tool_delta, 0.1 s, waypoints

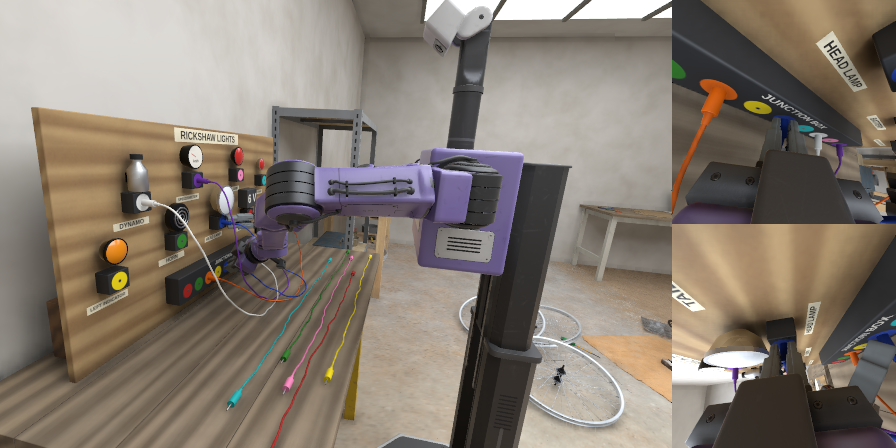R -296 225 932, -88 2 -47, 1 100 3, 12. L -290 353 912, -67 53 52, 17 -57 80, 12. Base. Camera 435, 1 22 97, 100 -6 0

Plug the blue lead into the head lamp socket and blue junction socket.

R500500498500501500488 L500500498500500500488
